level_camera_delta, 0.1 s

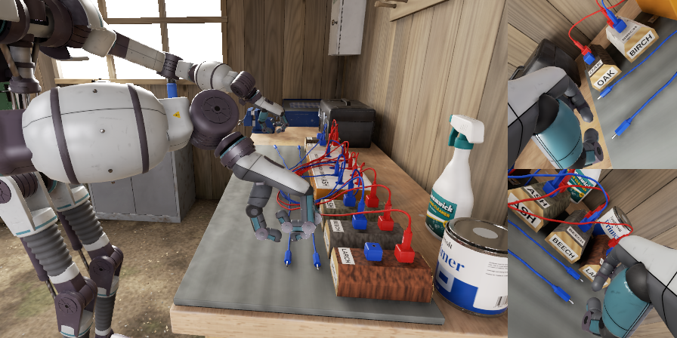R 57 304 466, 6 96 -27, 99 -9 -9, 4, tips 24 41 133, 27 75 135, 8 54 93. L 92 298 1331, 11 97 24, -99 9 9, 4, tips 24 -41 133, 26 -76 135, 9 -55 93. Base. Camera 377, 0 33 94, 100 0 0

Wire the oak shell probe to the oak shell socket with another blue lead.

R504515513505502501499t500500500i500500500m500500500 L502517488495493501499t500499500i500501500m500500500 B500500500
